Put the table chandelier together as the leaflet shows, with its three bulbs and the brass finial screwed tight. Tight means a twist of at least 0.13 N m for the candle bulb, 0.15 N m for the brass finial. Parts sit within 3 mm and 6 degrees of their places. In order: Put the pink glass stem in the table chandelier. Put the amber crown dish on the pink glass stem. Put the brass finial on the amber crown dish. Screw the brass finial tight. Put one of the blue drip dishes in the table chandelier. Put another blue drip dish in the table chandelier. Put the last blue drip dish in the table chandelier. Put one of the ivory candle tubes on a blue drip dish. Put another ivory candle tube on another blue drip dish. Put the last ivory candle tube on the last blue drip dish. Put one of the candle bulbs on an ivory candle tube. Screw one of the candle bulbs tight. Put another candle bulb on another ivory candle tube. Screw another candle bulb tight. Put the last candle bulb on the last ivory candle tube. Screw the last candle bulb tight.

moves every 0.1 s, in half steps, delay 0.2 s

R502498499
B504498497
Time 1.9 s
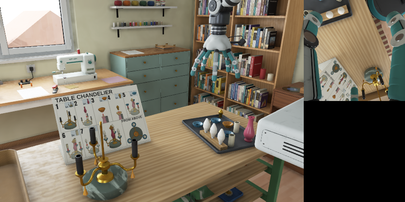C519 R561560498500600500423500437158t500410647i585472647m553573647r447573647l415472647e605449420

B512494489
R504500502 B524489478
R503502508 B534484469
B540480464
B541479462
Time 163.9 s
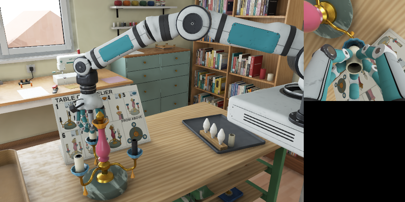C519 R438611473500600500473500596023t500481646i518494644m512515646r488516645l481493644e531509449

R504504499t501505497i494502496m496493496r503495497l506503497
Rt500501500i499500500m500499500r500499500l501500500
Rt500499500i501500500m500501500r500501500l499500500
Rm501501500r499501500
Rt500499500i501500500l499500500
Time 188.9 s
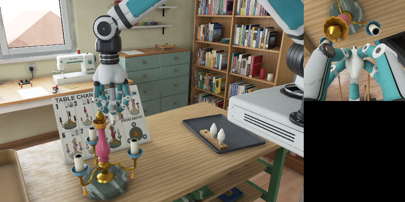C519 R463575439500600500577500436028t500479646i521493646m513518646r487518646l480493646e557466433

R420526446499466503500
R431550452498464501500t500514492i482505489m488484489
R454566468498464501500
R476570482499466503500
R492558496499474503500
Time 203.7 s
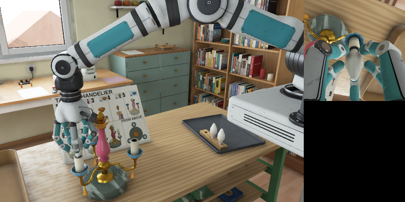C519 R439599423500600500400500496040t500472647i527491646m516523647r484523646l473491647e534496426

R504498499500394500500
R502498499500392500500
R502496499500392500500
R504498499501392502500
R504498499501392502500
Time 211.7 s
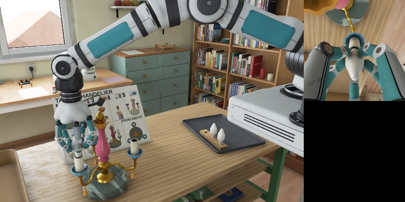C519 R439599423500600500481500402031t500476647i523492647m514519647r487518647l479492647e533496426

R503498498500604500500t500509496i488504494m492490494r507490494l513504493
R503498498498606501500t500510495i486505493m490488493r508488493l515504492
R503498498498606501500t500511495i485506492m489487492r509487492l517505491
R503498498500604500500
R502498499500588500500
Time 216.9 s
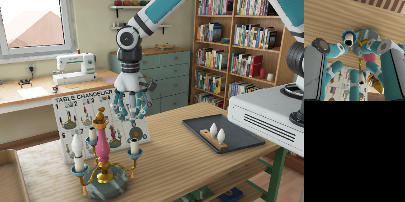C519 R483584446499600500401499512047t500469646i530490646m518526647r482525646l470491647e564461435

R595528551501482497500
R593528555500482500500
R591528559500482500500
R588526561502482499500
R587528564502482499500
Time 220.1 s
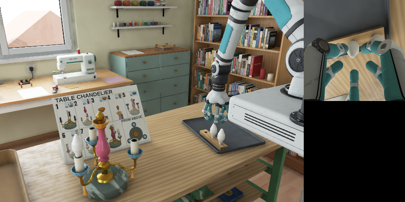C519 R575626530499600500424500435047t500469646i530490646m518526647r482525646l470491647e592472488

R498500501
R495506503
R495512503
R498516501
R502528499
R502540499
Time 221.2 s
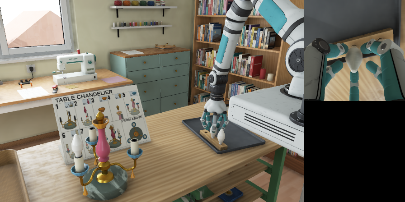C519 R574638531499600500424499435045t500469646i530490646m518525647r482525646l471490647e588481495

R503502498t500500501i499500500m499499500r500499500l501501500
Rt500505498i493502497m495493497r505494497l508503497
Rt500501500i501500501m500500501r500500501l500500501
Rt500503500i499501501m499499501r501499501l502500501
Rt500502501i500500502m500499502r500500502l496499502
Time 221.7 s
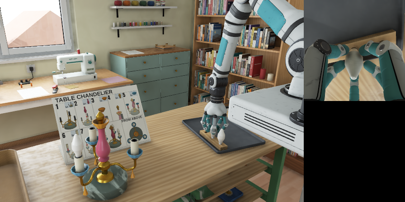C519 R574641531499600500424500435035t500473645i524492644m514520645r485520644l477493645e588483496

Ri497501501m498497501r502497501
Rt500504500i496501500m498496500r503496500
Rt500504500i496501500
Rt500501499i497501498m497497498r502497498l504501498
Rt500507497i489504495m492490494r507490494l513504495
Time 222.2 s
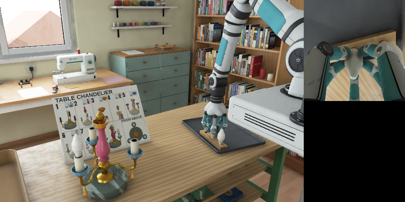C519 R574641531499600500424500435031t500476646i523493646m514518647r486519647l474492647e588483496

Rt500513493i482506490m488483489r512484489l520506490
Rt500515492i481506489m487482488r514483488l520506490
Rm488483488
Rl518506490
hold
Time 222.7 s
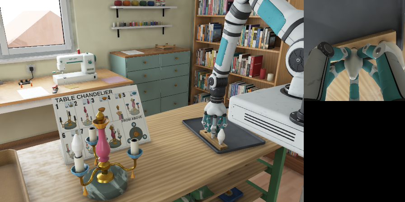C519 R574641531499600500424500435027t500477646i520493645m512516646r487517646l478493645e588483496

hold
R502478499
R499458498500498500500
R492436496500492500500
R482422491500484500500
R460418481500474500500
R438424472500466500500
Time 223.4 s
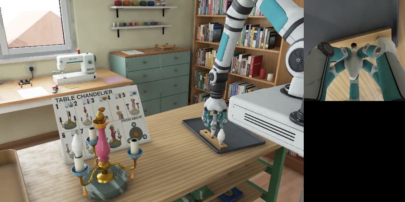C519 R573633531499600500426500433027t500477646i520493645m512516646r487517646l478493645e589477492

R420436465499462498500
R411448461499462498500
R407460459500462500500
R406466458499462503500
R406472458498464501500
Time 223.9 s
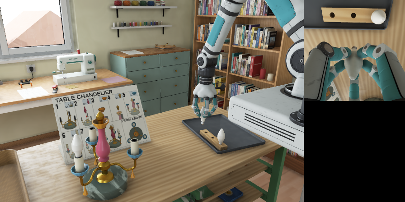C519 R556615523501600500449501414027t500477646i520493645m512516646r487517646l478493645e584466477

R404474459498464501500
R404474459498462501500
R404474459499462503500
R406474458499462503500
R405474456500462500500
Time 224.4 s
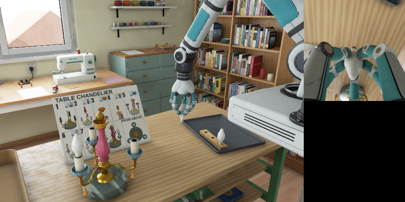C519 R530607512500600500481500402027t500477646i520493645m512516646r487517646l478493645e575465468

R403474457500464500500
R404474459498464501500
R406474458499462503500
R406474458499462503500
R405474456498462501500
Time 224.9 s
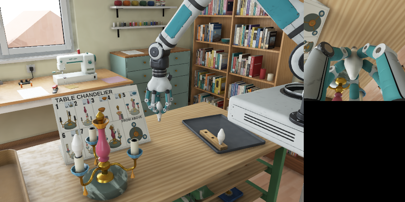C519 R503601501501600500516500401027t500477646i520493645m512516646r487517646l478493645e565467461

R406474458500464500500
R404474459501464502500
R404474459499462503500
R405474456498462501500t500514492m489483488r513485489l519506489
R405476456500462500500
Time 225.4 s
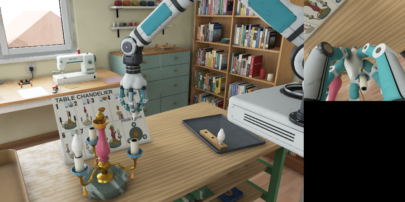C519 R477594490500600500549500413027t500477646i520493645m512516646r487517646l478493645e554474455

R403478457501464502500
R406482458499464503500
R416492462498462501500
R430502468500464500500
R455514480501470502500
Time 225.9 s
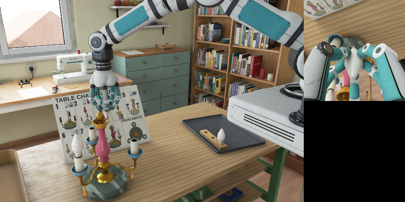C519 R450589479500600500576500435027t500477645i520493645m512516646r488517646l478493645e541488451

R478520489499478503500
R495514496
hold
R504498499
hold
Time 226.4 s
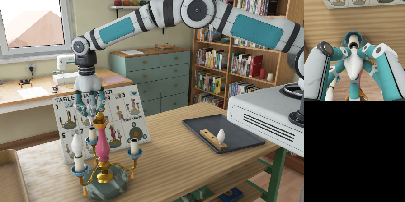C519 R439592474500600500589500454027t500477645i520493645m512516646r488517646l478493645e534501449

hold
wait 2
R506496498
hold
hold
R504498499500498500500
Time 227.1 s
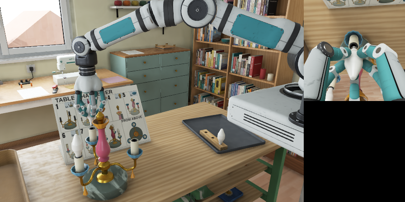C519 R439592474500600500589500454027t500477645i520493645m512516646r488517646l478493645e534500449

Ri482506490l519504490
R503500498
R502504496
R502506496
R503508498
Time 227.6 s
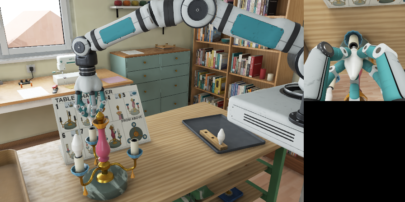C519 R439593474500600500589500455027t500477645i520493645m512516646r488517646l478493645e534500449

R503508498
R503508498
R502506499
R503506501
R504508502
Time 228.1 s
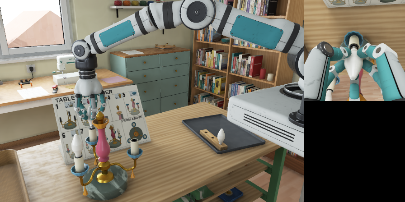C519 R439596473500600500589500455027t500477645i520493645m512516646r488517646l478493645e534502449

hold
R504500499
R504498499
hold
hold
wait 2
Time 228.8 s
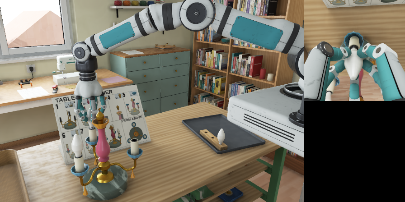C519 R439597473500600500589500455027t500477645i520493645m512516646r488517646l478493645e534503449

hold
R503498501500544500500
R503498501500588500500
R503498501500606500500
R503498501500608500500
R503498501500610500500
R503498501500610500500
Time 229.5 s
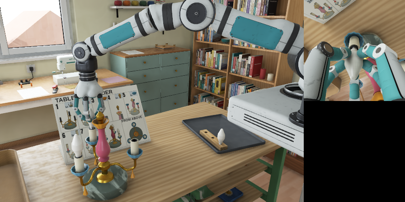C519 R439597473500600499548500412027t500477645i520493645m512516646r488518646l478493645e534503449

R504498502500608500500
R506498501500608500500
R506498501500608500500
R506498501500608500500
R506498501499608498500
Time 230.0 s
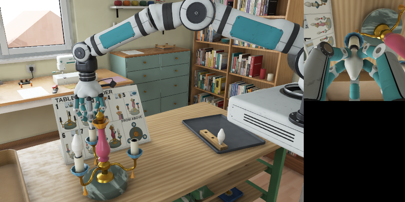C519 R439597473499600500452499412027t500477645i520493645m513517646r488518646l479494645e534502449

R506498501499608498500
R506498501500608500500
R506498501500610500500t501514493r511483489
R507498500500610500500
R507498500500608500500
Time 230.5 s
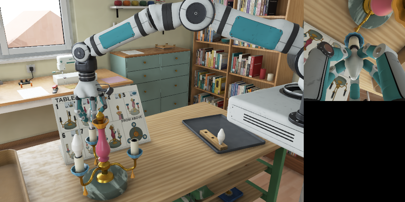C519 R438597473499600500400499492027t500478645i521493645m513517646r488518646l479494645e533502449

R507498500500608500500
R507498500499608498500
R507498500498608501500
R507498500498608501500
R507498500500608500500
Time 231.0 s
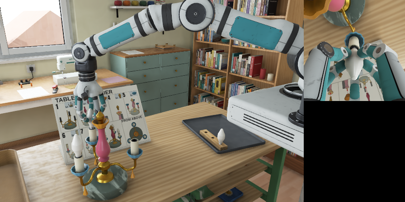C519 R438598473500600500439500579027t500477645i521493646m513517646r488518646l479494645e533503449

R506498498499608498500
R506498498500608500500
R506498498500608500500
R506498498500608500500
R506498498500610500500
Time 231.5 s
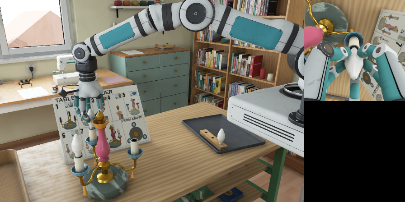C519 R439598473500600500533500594027t500477645i521493646m513516646r488517646l479493645e533503449

R504498499500610500500t501513493i483507491m488485490r509486491l517503491
R504498499500608500500t500506497i492503496m494493496r504493496l508502496
R504498499500606500500t500499500i500499500m501500500r501500500l501500500
R503498498500580500500i501500500m501500500r500501500l499500500
R503498498500538500500i501500500m501501500
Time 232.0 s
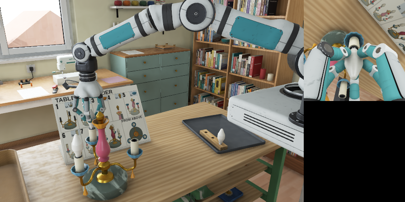C519 R439598473500600500597500524028t500476646i521493646m513517646r487518646l478493645e533503449

Rt500500499
Rt500498500i502500500m501501500r499501500l499499500
Rm501502500
R502498499500490500500r498502499l499499499
R502498499500476500500r499501500
R502498499501448502500t500501500i501499500r499501500l499500500
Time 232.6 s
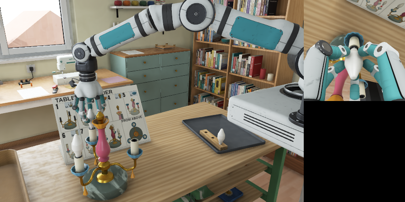C519 R439598473500600500600500497033t500474646i524492646m515518646r487520646l476493645e533503449

R503496498501418502500t500499500i502499500m501503500r498502500l499499501
R503496498500400500500r498502500l498499501
R504496499500396500500t500498501r498502501l498499501
R504498499500396500500i501500500m501502500
R504496499500396500500l499500501
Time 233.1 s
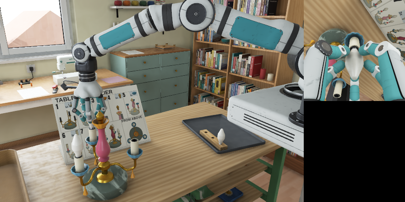C519 R439598473500600500586500551037t500473646i526491646m516521646r485522646l475492645e533503449

R503498498500394500500
R502498499500394500500
R503498501500396500500
R504496499500396500500
R504496499500396500500
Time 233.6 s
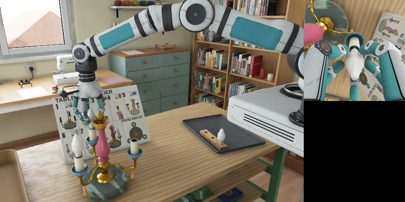C519 R438598473500600500506500600041t500472647i527491646m517523646r483523647l473491646e533503449

R503498498500394500500
R503498498500394500500
R504498499500396500500
R504496499500396500500
R504498499500394500500
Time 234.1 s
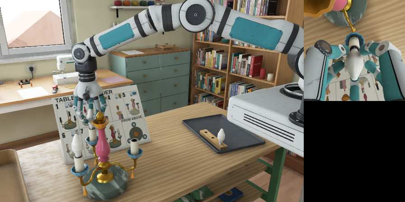C519 R439598473500600500421500562041t500472647i527491646m517523646r483523647l473491647e533503449

R503498498501394502500
R503498498501396502500
R504496499500396500500
R503496501500396500500
R503496501500394500500
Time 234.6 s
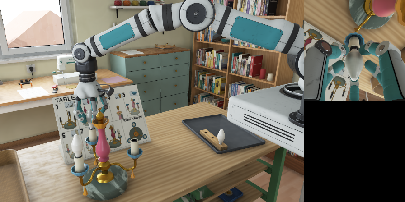C519 R439598473500600500404500471041t500472647i527491646m517523646r483523647l473491646e533503449

R503498498500394500500
R503498498500396500500
R504498499501396502500
R504496499501394502500
R504496499500394500500
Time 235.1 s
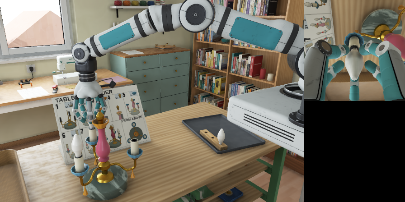C519 R438598473500600500470500405041t500472647i527491646m517523646r483523647l473491646e533504449

R503496498500396500500
R504498499501396502500t500503500i498501500m499498500r502497500l502501500
R504498499501396502500t500505500i496501500m497496500r503495500l505501500
R504498499500408500500t500505500
R502498499500446500500t500504500i496501500m497496500r502497500l504501500
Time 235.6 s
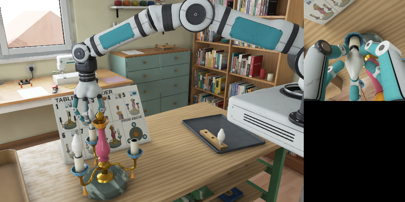C519 R439598473500600500562500421040t500472647i526491646m517523646r484523647l473492647e533503449

Rt500503499i497501499m498498499r503497498l503501499
Rt500506497i492503496m495493496r506492495l508503496
R504496499500500500500t500506496i491503495m494492495r507491494l509503495
R504496499i492503496
Rt500506497i492503496r507491495l508504496
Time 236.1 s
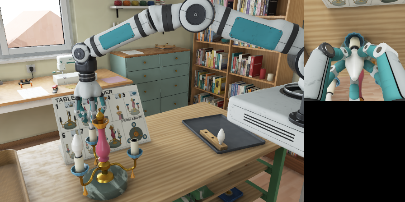C519 R438598473500600500589500454030t500478646i522493646m514519646r486518646l479493646e533503449

hold
hold
R504494499m495492496
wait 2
R504494499501544502500
R504494499500588500500
R504494499500606500500t500507496i491504495m494492495r507490494l510503495
R504494499500608500500t500509496i489505494m492491494r508488493l512504494
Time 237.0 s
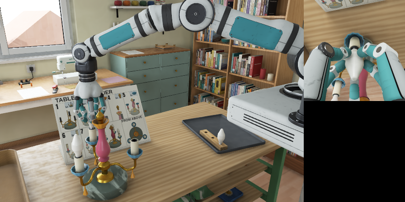C519 R439598473500600500577500437029t500477646i521492645m514518646r487518646l479493646e533503449

R504494499500608500500t500510495i487505493m491489493r509487492l514504493
R504494499500608500500
R504494499500608500500
R504494499500608500500l513504493
R504494499500608500500
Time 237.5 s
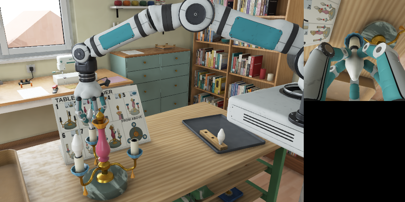C519 R439598473500600500489500401028t500478646i521492645m514518646r487518646l479493646e533503449

R504494499500608500500
R504494499500608500500
R504494499500606500500
R504494499500606500500i488506493m490490492
R504494499500608500500
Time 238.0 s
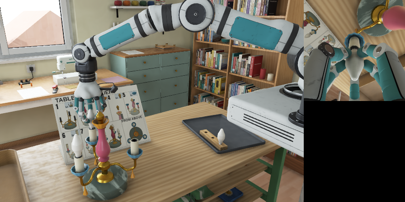C519 R439598473500600500411500455028t500478646i521492645m514518646r487518646l479493646e533503449

R504494499500608500500
R504494499500608500500
R504494499498608501500
R504494499498608501500
R504494499500608500500
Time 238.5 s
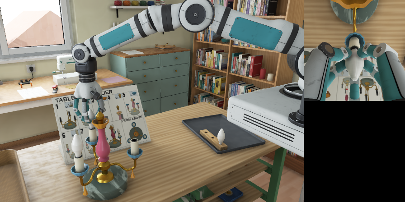C519 R439598473500600500413500550028t500478646i521493645m514518645r487518646l479493645e533503449

R504494499500608500500
R504494499500608500500
R503494501500608500500
R503494501500608500500
R504494499501608502500
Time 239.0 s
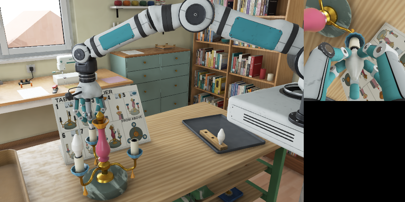C519 R439599473500600500494500600028t500478646i521493645m514518645r487518646l479493645e533503449

R504494499501608502500
R504494499500608500500
R504494499500608500500t500509496i489506494m492491494r508488493l512503494
R504494499500608500500t500504498i495503497m496496497r503494497l505501497
R504494499500606500500t500499500i501500500m501500500r501500500l500501500
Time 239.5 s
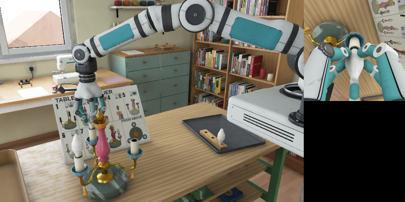C519 R439599473500600500581500559028t500478646i521493645m513518645r487518646l479493645e533503449

R504494499500580500500r500501500l499500500
R504494499501538502500m500501500r500501500
Rt500499500i501500500m500501500l500499500
Rt500498500i502499500m501502500r499501500l499499500
Rr498501499l499499499
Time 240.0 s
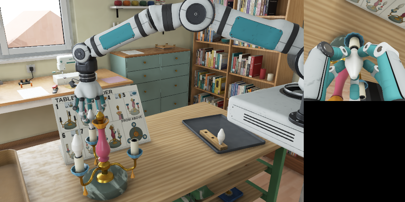C519 R439598473500600500600500497032t500476646i522492645m514519645r486520647l477493646e533503449

Rl499499499
Rr499501500
R503500498r499502500l499500500
Rt500499500i501500501m501501501r499502501l498500501
Rt500498500i502500501m501502501
Ri502500501
Rr499501500l499500500
R504498499500490500500i501500500
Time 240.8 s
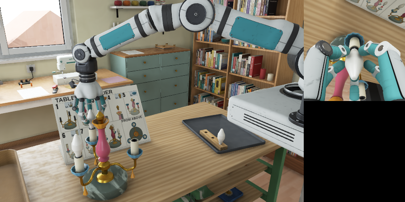C519 R439599473500600500600500497038t500473646i525491646m516522646r484522647l474492646e533503449

R504498499500452500500l499500500
R503498498500414500500
R503496498500396500500
R503496498500392500500
R503496501500392500500
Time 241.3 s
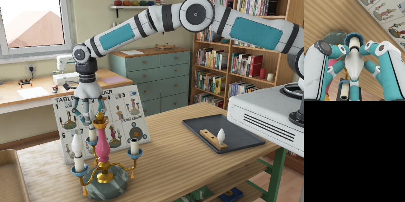C519 R439599473500600500592500539040t500472646i527491646m516522646r483523646l473492646e533503449

R503498501500392500500
R504498499500392500500
R504498499501392502500
R504496499501394502500
R503496498500394500500
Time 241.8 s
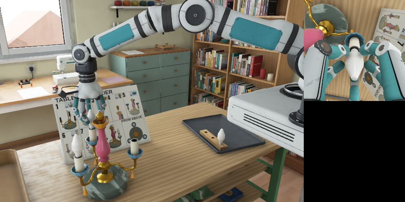C519 R439599473500600500517500599040t500472646i527491646m516522646r483523646l473492646e533504449

R503498498500392500500
R504498499500392500500
R504496499500392500500
R503496501500392500500
R502498499500392500500
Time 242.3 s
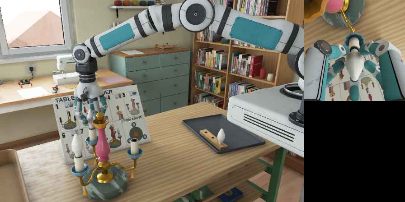C519 R439599473500600500427500568040t500472646i527491646m516522646r483523646l473492646e533503449

R504498499500394500500
R504498499501394502500
R504496499501392502500
R503496498500392500500
R503498498502392499500
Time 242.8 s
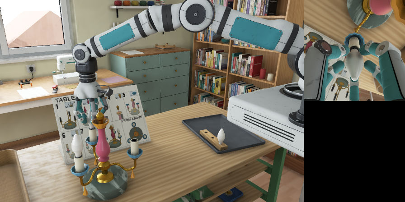C519 R439599473499600500403499476040t500472646i527491646m516522646r483523646l473492646e533503449

R503498498501392502500
R504498499500392500500
R504496499500392500500
R504498499500392500500
R503496498501394502500
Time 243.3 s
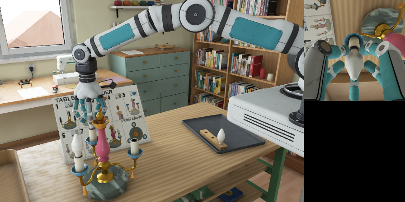C519 R439599473500600500467500406040t500472646i527491646m516522646r483523646l473492646e533503449

R504498499501394502500
R504496499500392500500
R503498501500392500500t500503500i496501500m498497500r502497500l503501500
R502498499501394502500t500504500m497497500r503496500l504501500
R503498498501424502500i496501500m497496500
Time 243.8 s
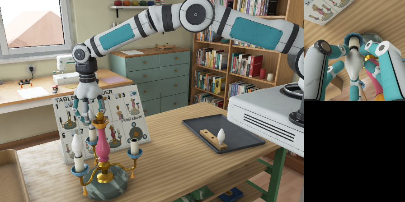C519 R439599473500600500561500421040t500472646i527491646m516522646r483523646l473492646e533503449

R503496498500466500500i499500500m499499500r501498500l502500500
Rt500503499i495502498m497496498r503496498l504501498
Rt500506497i490503495m494492495r506492495l509503495
Rt500507496i489504494m493490494r507491494l510503495
R504496499500532500500t500506497i490503495m494491495r506492495
